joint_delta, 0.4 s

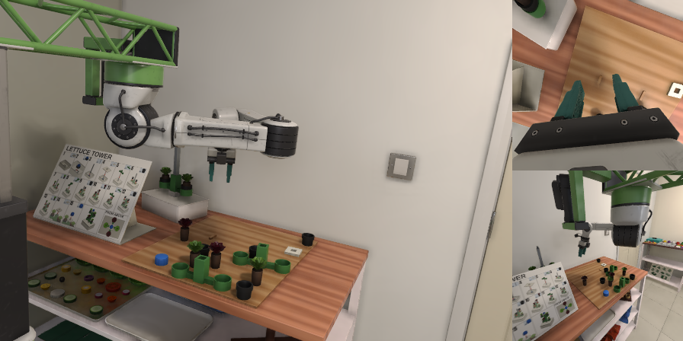R joints 67 89 -88 118 -96 76 22, 754 -25 229, 26 14 -96, 49 -87 0, 50. Torso joints 498. Base. Camera -458 -707 570, 89 40 -21, 43 -90 10

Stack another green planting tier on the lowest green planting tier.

R715454480576460438432500 B500500500
